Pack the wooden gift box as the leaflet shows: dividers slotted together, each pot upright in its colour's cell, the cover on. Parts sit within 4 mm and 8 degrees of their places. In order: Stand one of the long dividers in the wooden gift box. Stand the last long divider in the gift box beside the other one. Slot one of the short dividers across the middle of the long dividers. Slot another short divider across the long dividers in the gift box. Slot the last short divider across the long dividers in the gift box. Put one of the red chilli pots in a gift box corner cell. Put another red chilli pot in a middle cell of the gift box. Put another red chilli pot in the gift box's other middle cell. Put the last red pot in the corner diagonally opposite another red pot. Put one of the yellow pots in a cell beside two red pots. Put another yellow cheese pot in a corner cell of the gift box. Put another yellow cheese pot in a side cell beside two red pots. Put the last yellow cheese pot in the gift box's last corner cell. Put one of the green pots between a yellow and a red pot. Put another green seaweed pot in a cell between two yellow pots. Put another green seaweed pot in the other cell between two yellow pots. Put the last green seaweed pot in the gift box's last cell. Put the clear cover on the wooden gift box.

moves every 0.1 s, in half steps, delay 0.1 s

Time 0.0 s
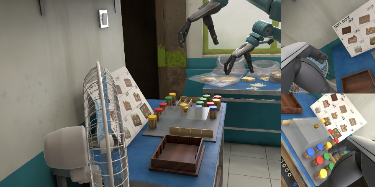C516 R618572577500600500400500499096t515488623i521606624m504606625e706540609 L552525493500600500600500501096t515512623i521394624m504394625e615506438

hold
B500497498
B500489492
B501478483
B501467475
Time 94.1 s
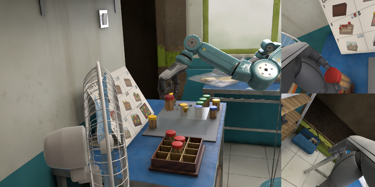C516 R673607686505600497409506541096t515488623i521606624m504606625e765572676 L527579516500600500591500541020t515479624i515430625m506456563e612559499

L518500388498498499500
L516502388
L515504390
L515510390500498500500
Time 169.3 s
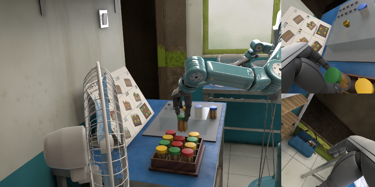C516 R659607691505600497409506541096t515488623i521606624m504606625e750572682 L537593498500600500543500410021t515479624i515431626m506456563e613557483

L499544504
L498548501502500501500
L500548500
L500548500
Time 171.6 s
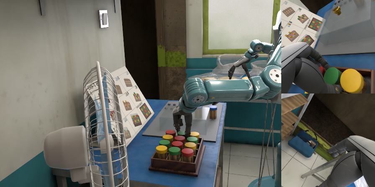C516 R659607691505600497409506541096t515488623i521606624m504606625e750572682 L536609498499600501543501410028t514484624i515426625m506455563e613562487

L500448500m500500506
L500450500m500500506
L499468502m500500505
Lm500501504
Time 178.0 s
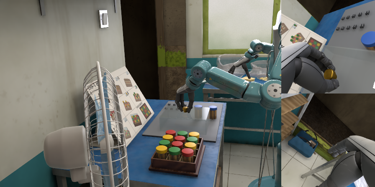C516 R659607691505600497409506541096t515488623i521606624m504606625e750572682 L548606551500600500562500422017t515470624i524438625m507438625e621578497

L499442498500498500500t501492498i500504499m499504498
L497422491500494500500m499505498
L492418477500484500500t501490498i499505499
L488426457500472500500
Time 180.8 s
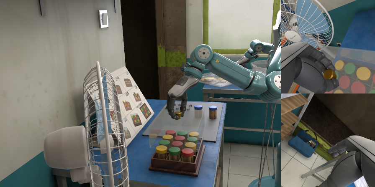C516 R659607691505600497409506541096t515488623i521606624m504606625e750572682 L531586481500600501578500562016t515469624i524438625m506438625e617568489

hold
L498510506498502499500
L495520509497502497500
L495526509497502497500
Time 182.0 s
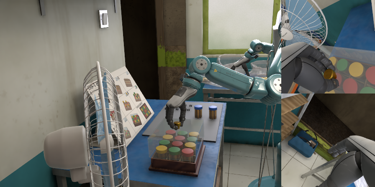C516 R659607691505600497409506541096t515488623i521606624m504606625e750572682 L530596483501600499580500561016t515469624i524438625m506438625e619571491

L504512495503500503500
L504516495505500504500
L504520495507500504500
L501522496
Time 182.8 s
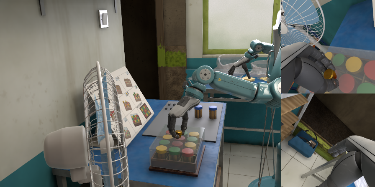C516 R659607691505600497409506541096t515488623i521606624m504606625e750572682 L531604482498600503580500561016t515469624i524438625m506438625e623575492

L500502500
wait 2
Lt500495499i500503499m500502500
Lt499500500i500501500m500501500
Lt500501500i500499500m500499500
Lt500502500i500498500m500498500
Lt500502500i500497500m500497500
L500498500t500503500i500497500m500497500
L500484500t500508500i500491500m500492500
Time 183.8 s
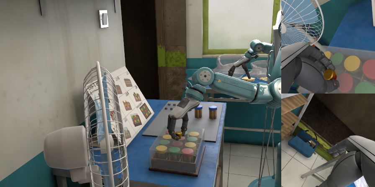C516 R659607691505600497409506541096t515488623i521606624m504606625e750572682 L531605482498600503580500561021t515472624i524436626m506436625e622575492

L500466500i500491500m500491500
L500442500t500504500i500495500m500495500
L502422499
L514412494t500499500
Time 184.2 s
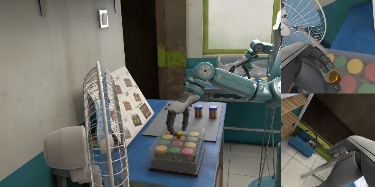C516 R659607691505600497409506541096t515488623i521606624m504606625e750572682 L531596482498600503580500561036t515478624i524428626m506428625e620571490

L533414489
L554436481
L566458474
L561480477
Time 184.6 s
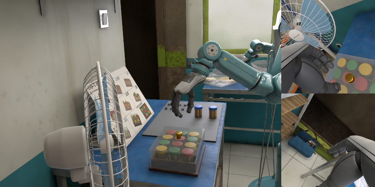C516 R659607691505600497409506541096t515488623i521606624m504606625e750572682 L540580479498600503580500561034t515478624i524428626m506428625e624570485

L545494482
L526502491
L509502497
hold
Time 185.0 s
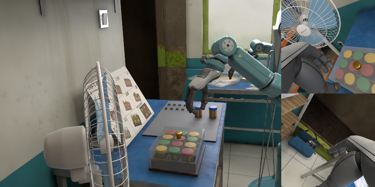C516 R659607691505600497409506541096t515488623i521606624m504606625e750572682 L548579476498600503580500560034t515478624i524428626m506428625e628571484

hold
hold
hold
hold
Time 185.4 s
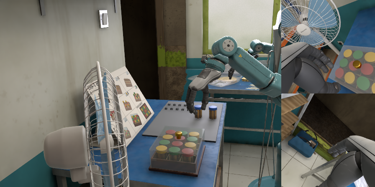C516 R659607691505600497409506541096t515488623i521606624m504606625e750572682 L548579476498600503580500560034t515478624i524428626m506428625e628571484

hold
hold
hold
hold
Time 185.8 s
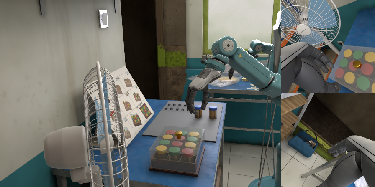C516 R659607691505600497409506541096t515488623i521606624m504606625e750572682 L548579476498600503580500561034t515478624i524428626m506428625e628571484

done
